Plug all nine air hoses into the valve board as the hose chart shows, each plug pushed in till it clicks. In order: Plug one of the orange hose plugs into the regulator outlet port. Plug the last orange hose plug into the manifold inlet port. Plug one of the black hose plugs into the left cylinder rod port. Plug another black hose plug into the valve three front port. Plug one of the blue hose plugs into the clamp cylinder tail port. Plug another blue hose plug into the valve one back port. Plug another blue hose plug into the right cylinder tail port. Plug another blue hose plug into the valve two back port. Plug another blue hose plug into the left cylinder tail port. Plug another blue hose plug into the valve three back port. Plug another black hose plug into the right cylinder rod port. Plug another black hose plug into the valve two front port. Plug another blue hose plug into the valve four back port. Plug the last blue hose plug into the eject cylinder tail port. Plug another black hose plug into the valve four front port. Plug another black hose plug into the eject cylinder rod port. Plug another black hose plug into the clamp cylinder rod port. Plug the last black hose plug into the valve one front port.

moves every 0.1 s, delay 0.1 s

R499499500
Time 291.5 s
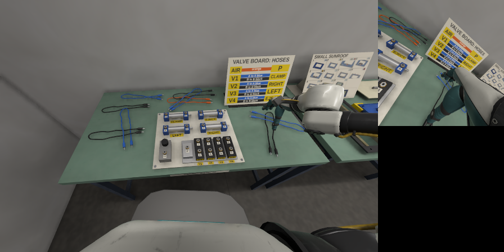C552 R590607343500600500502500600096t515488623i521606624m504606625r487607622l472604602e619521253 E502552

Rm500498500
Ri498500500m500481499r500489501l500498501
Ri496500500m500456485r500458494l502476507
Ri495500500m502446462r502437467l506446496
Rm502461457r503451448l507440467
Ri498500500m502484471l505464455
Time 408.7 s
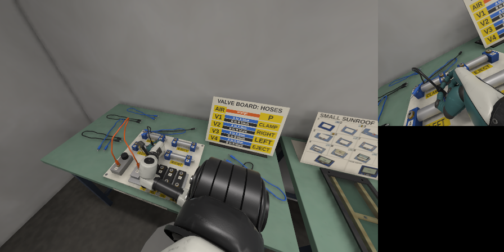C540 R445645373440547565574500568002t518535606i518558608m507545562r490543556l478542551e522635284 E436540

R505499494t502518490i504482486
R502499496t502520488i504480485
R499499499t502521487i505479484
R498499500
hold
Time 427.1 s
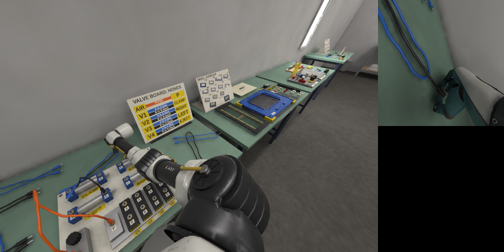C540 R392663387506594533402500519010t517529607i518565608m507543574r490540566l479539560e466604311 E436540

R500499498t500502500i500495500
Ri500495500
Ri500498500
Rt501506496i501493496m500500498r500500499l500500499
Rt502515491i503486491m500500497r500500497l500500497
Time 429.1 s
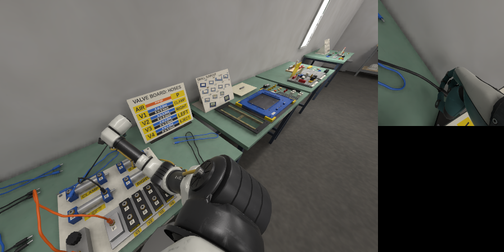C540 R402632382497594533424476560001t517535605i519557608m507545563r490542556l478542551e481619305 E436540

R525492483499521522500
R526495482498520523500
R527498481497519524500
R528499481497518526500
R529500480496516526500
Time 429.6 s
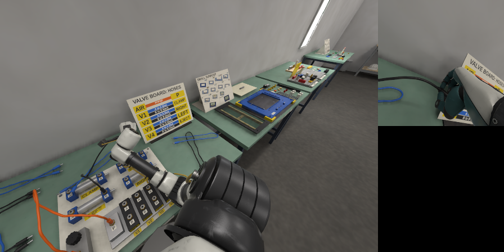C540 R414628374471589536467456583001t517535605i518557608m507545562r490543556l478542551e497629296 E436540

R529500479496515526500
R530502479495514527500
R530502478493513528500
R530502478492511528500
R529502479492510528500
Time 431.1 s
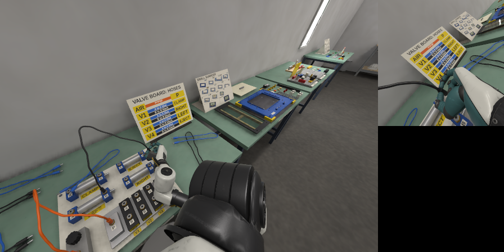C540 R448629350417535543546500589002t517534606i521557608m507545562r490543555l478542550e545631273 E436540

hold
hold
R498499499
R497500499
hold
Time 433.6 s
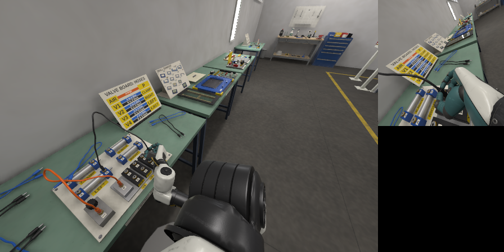C540 R447630351417535543546500589002t518534606i518557607m507545563r490543555l478542551e545631275 E436540

B499509492
hold
hold
hold
R499498498
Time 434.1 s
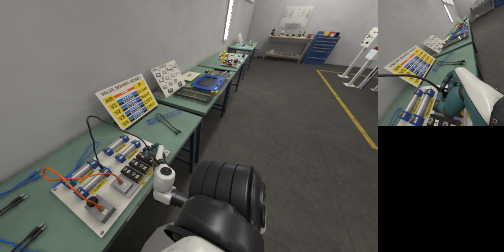C540 R447630351417535543546500589002t518534606i518557607m507545563r490543555l478542551e544631273 E436540

hold
hold
hold
hold
hold
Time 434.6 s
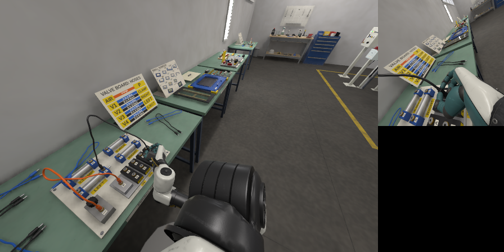C540 R447629350417535543546500589002t518534606i518557607m507545563r490543555l478542551e544631273 E436540

R499499499
hold
hold
R495504501
R491510504
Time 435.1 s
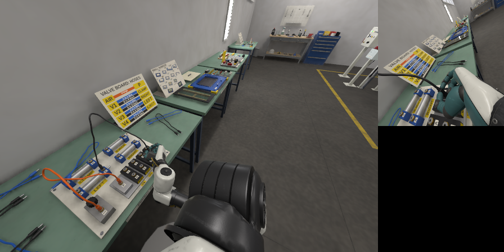C540 R447630350417535543546500589002t518534606i518557607m507545563r490543555l478542551e544631273 E436540

R487515506
R486517507
R488515506
R491511504
R495505501500500501500
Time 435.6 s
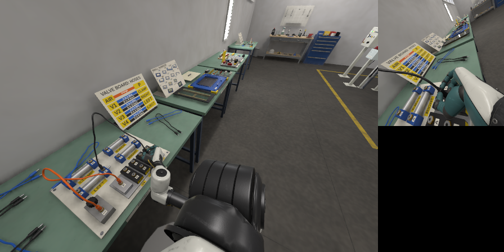C540 R442637353417535543546500589002t518534606i518557607m507545563r490543555l478542551e539633274 E436540

hold
R499499499
hold
hold
hold
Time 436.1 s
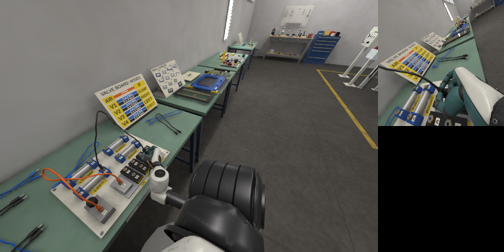C540 R440639354416534543546500589002t518534606i518557607m507545563r490543555l478542551e537633274 E436540

hold
hold
hold
hold
hold
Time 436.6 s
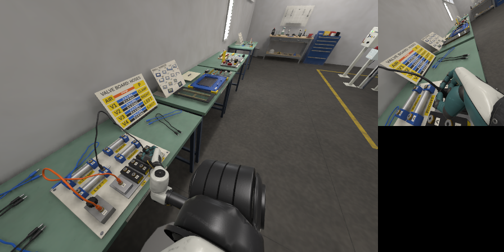C540 R440639354416534543546500589002t519534606i518557607m507545563r490543555l478542551e537633274 E436540

hold
hold
hold
hold
hold
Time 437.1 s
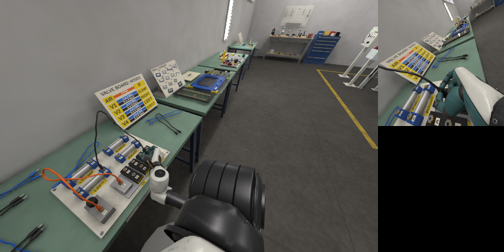C540 R440639354416534543546500589002t519534606i518557607m507545563r490543555l478542551e537633274 E436540

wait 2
R499503502t500509496i502490494
R500507505
R500508504
R499507501
R499505498
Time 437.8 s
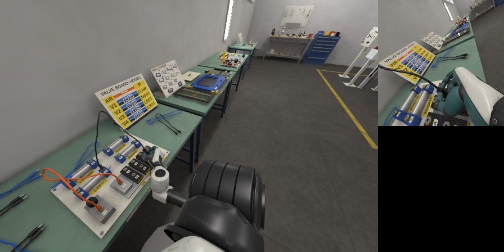C540 R440642355416534543546500589002t518534606i518557607m507545563r490543555l478542551e538633275 E436540

R500503498
R501503498t501511494i503488492l501500500
R501503497t501514493i503486491
R502502496t501516491i504484489
R502500496t501518490i504483487
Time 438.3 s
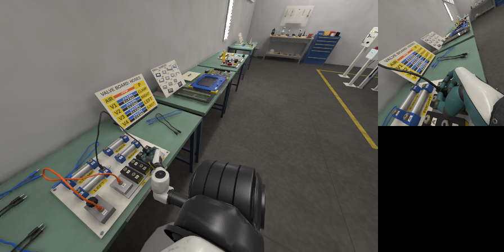C540 R440643355416534543546500589002t518534606i518557607m507545563r490543555l478542551e538633275 E436540

R503500495t502520489i505481486
R504501494i505480485
R502502496
R500503499500501499500t503520488
R499503500
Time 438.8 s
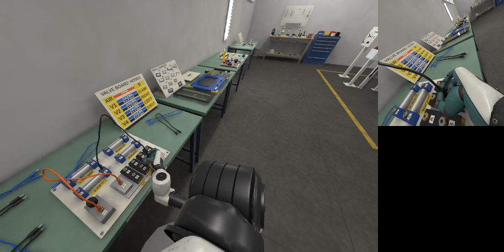C540 R442643353416534543546500589002t517535606i518557608m507545563r490543555l478542551e539633274 E436540

hold
hold
hold
R500503498496500493500
R500506498493500487500
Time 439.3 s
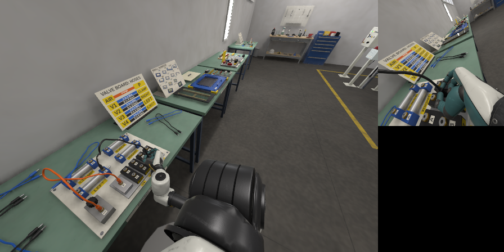C540 R441644354417534544546499589002t518535606i518557608m507545563r490543555l478542551e539633274 E436540

R500510497494500490500
R501511498
R502513499
R501513499t501519490i505479483
R501513498t501519489i505480485
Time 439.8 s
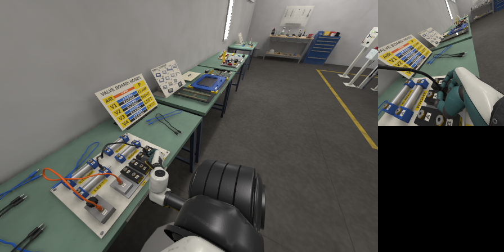C540 R441646354421545541546499589001t520535604i519558608m507545563r490543555l478542551e536634273 E436540

R501509497
R502507497
R503508497
R503509498
R504509499
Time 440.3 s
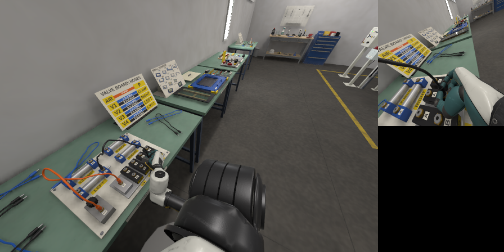C540 R441648354421546541546499589000t520536604i518558608m507545563r490543555l478542551e536634272 E436540

R503510499498501499500
R502511500
R502511499
R501512499
R502512498
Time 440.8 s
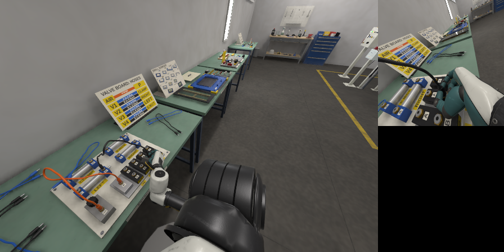C540 R441648354421546541546499589000t521536604i518558608m507545563r490543555l478542551e535634273 E436540

R503511498
R503507498
R502502497
hold
R502502498
hold
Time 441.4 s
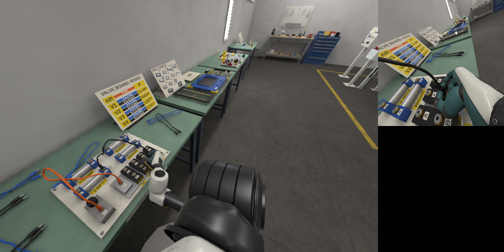C540 R442648354422547541546499589000t521536604i518558608m507545563r490543555l478542551e536634272 E436540

hold
R501501499t500510495i503488493
R500499500t501500500i500499500
R499499500t500498500i497502500
Rt499496500i494504499
R500498499t498493501i497508499m500499503r500499502l500499501
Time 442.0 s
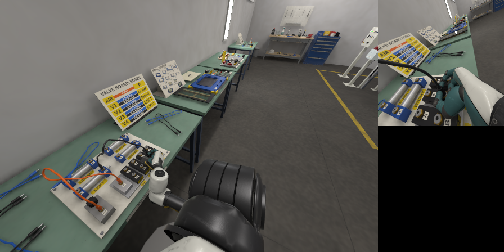C540 R441648354422547541546500589003t521534605i520559609m507545563r490543555l478542551e535634273 E436540

R502496498t497492502m500499506r500498507l501498505
R506493495t497497501i499504499m500500506r500498505l500499504
R510490493m500500506r500498506l501498504
R516490490502500503500i500499500m500500505r500499505l501499504
R521491487504500506500m499499504l501499504
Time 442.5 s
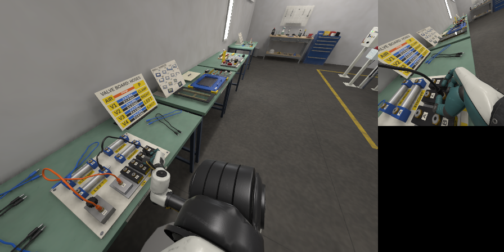C540 R444646352422547541546500589013t518527606i517567607m507544570r490541562l478540555e538633271 E436540

R520492487504500506500l500500502
R516493489503500505500r500500501l500500501
R508496494501499503500m500500501
hold
R498500500500500500500
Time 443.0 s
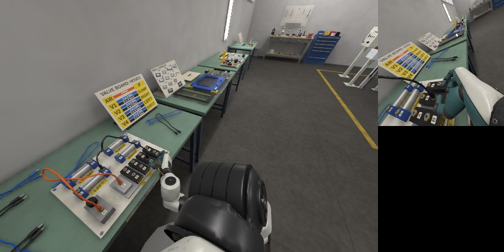C540 R453642347418538543546500589012t517528606i517566608m506543574r490540566l479539559e551628270 E436540

hold
hold
R502489499500500501500
R505479498
R512471500502503498500
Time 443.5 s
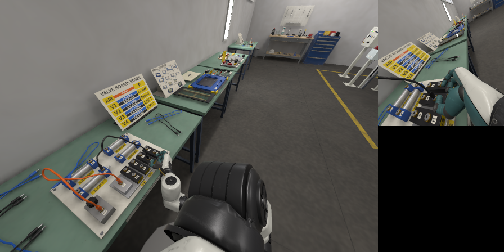C540 R454641347418537543546500589012t517528606i517566608m506543574r490540566l479539559e552628270 E436540

R518467504504507493500
R521467513507510485500
R518471523508510478500
R507479531504506472500
R495489535499501469500
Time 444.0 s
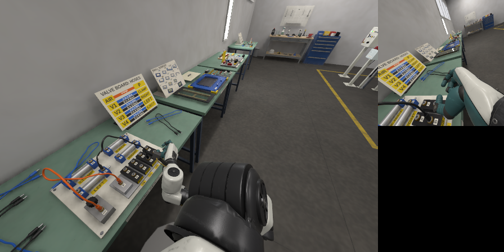C540 R464626353432548555554483582012t517528606i517566608m506543574r490540566l479539559e555625279 E436540

R487495537495496469500
R484498536492493469500
R483500535490491471500
R483501533488489473500
R484502532485486475500
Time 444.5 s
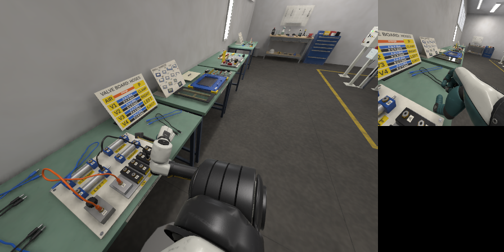C540 R460625371464582544531466589012t517528606i517566608m506543574r490540566l479539559e541622306 E436540

R484502532483484477500
R486502531482482482500
R487502530480480486500
R489503529479478491500
R490504528479477496500
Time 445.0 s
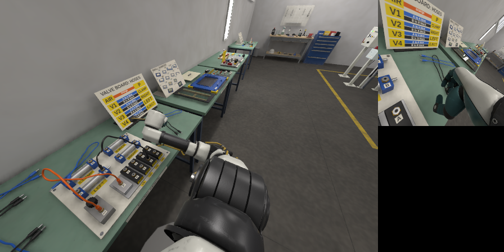C540 R453628387491599507492492599012t517528606i517566608m506543574r490540566l479539559e529609326 E436540

R493507527480477503500
R494509525481477509500
R496512523485479514500
R497514521489482518500
R499516518493486520500
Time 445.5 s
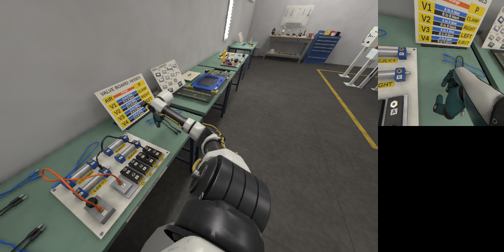C540 R449633400490594468451523584012t517528606i517566608m506543574r490540566l479539559e522597337 E436540

R499516516496490521500
R500515513499494520500
R500512510501497517500
R501509506502500513500
R500506503502501509500
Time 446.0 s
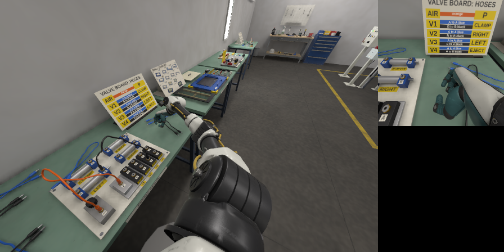C540 R447640408465584457431508572012t517528606i517566608m506543574r490540566l479539559e517593339 E436540

R501502501501501505500
hold
hold
hold
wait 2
R502497497
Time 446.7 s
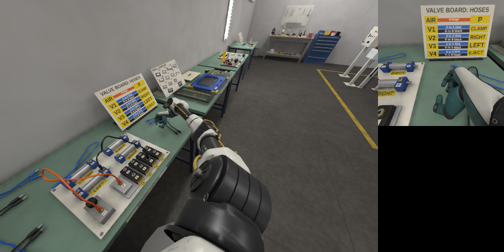C540 R447642410458581459431501572012t517528606i517566608m506543574r490540566l479539559e517593339 E436540

R502497496
hold
hold
hold
B500500501
B499498505
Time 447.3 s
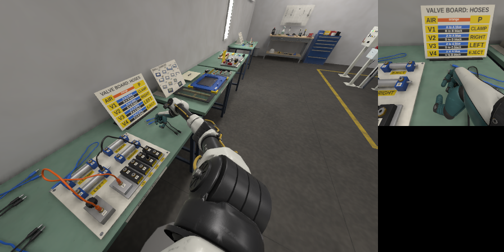C540 R448642410458581459431501572012t517528606i517566608m506543574r490540566l479539559e518593339 E436540

B496494511
B494491518
B492488525
B490484532
B488481538
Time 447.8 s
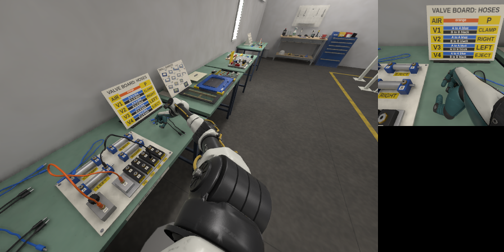C540 R448642410458581459431501572012t517528606i517566608m506543574r490540566l479539559e519593339 E436540

B486478545
B485475550
B484473555
B482470559
B481469562
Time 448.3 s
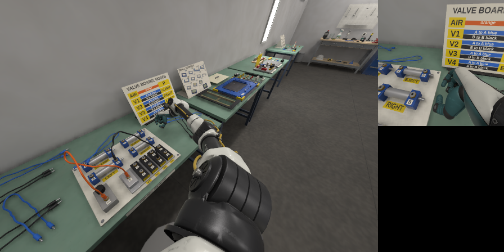C540 R448642410458581459431501572012t517528606i517566608m506543574r490540566l479539559e519593338 E436540

B481467567
B481466568
B480465569
B479464572
B479465571
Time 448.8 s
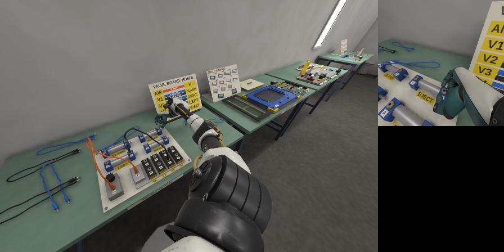C540 R448642410458581459431501572012t517528606i517566608m506543574r490540566l479539559e519593338 E436540

B479464572
B480465570
B479465570
B480467565
B481468563
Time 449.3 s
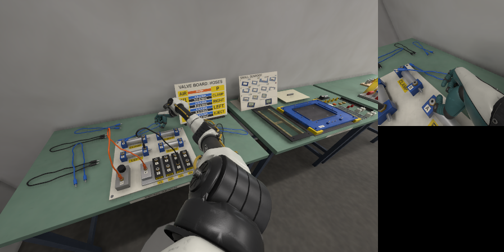C540 R447642410458581459431501572012t517528606i517566608m506543574r490540566l479539559e519593338 E436540

B483471559
B484473554
B485475550
B487478545
B488481539
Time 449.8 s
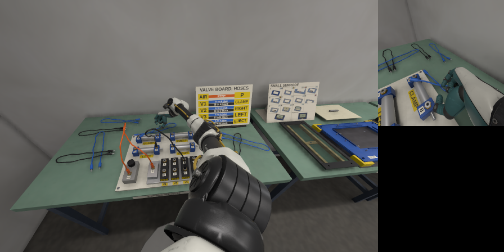C541 R447642409458581459431501572012t517528606i517566608m506543574r490540566l479539559e519593338 E436540

B490484532
B492487526
B494491519
B496495512
hold
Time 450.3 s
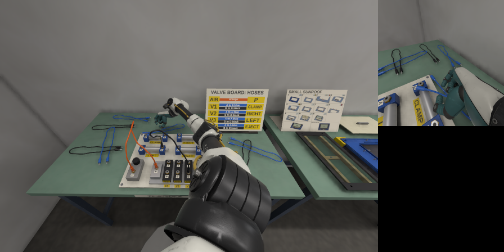C541 R447642409458581459431501572012t517528606i517566608m506543574r490540566l479539559e518593338 E436540

hold
hold
hold
hold
R500490498
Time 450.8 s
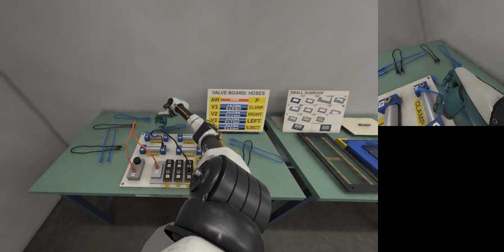C540 R448642410458581459431501572012t517528606i517566608m506543574r490540566l479539559e519593339 E436540

R499481498500499501500
R499473498500498501500
R497471498499498501500
R496482499500499500500
R495497499
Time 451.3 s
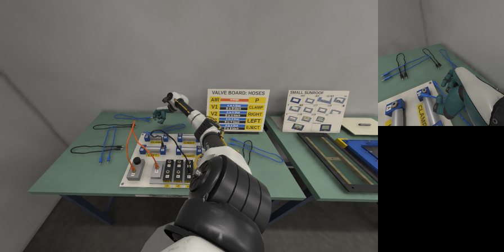C540 R446632410458580458429500571012t517528606i517566608m506543574r490540566l479539559e520590341 E436540

R496512498500501499500
R499520497
R500520496501501500500
R501515496
R501507497
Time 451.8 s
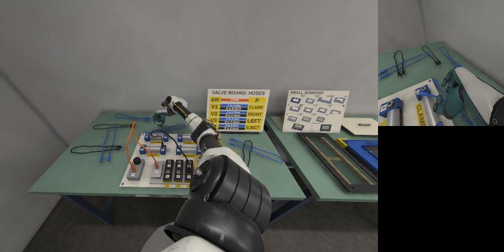C540 R445640409458581459430500572012t517528606i517566608m506543574r490540566l479539559e517592340 E436540

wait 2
R500498497
hold
R499499496
R491504488501497499500
R482510479502493498500
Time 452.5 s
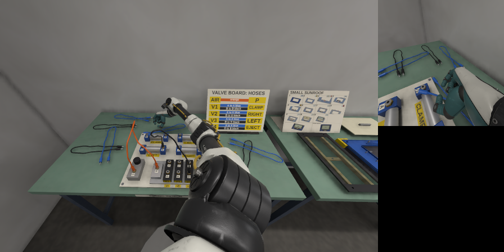C540 R445642409458581459430500572012t517528606i517566608m506543574r490540566l479539559e516593339 E436540

R477513475502492498500
R477513477502492499500
R485512484
R496510493
R501507498
